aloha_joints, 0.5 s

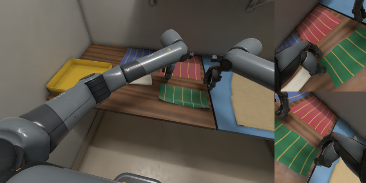R joints 61 68 -63 98 74 -70 46, 618 -260 84, -33 3 -94, 94 0 -33, 44, tips 17 17 123, 26 77 124, 6 77 124, -13 40 67. L joints 65 13 -49 68 48 -89 48, 633 -51 74, -38 3 -92, -91 14 38, 44, tips 17 -17 124, 26 -77 124, 6 -77 125, -13 -41 67. Torso joints 597. Base. Head 11 50. Camera 125 15 547, 62 13 -77, 20 -98 0
[1.133, 0.222, -0.862, 1.183, 0.830, -1.556, 0.829, 0.46, 0.017, -0.017, 0.124, 0.026, -0.077, 0.124, 0.006, -0.077, 0.125, -0.013, -0.041, 0.067, 1.058, 1.191, -1.107, 1.719, 1.289, -1.217, 0.798, 0.46, 0.017, 0.017, 0.123, 0.026, 0.077, 0.124, 0.006, 0.077, 0.124, -0.013, 0.040, 0.067, 0.597, 0.000, 0.000, 0.000, 0.199, 0.881]

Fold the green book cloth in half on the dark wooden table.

[1.104, 0.258, -0.868, 1.300, 0.852, -1.478, 0.605, 0.61, 0.017, -0.007, 0.124, 0.028, -0.087, 0.124, 0.006, -0.086, 0.125, -0.013, -0.041, 0.067, 0.891, 1.453, -1.031, 2.016, 1.155, -0.965, 0.945, 0.62, 0.017, 0.007, 0.123, 0.028, 0.087, 0.124, 0.006, 0.087, 0.124, -0.013, 0.040, 0.067, 0.597, 0.000, 0.000, 0.000, 0.200, 0.881]
